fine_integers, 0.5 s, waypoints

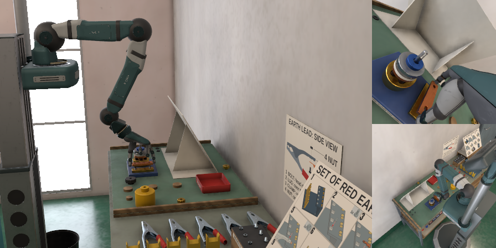R 390 -40 69, 5 -11 -99, 100 -1 5, 57, tips 15 -3 125, 15 95 125, 6 45 63. Base. Camera 237 -1801 685, 18 95 -25, 98 -19 -1
39009,-3960,6870,21559,21249,-635,5748,1469,-255,12459,1493,9508,12540,624,4478,6262,0,0,0

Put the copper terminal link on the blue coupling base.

39053,-3941,6397,21550,21272,-609,4266,1569,1145,12559,1594,8138,12667,626,4484,6259,6,0,-2
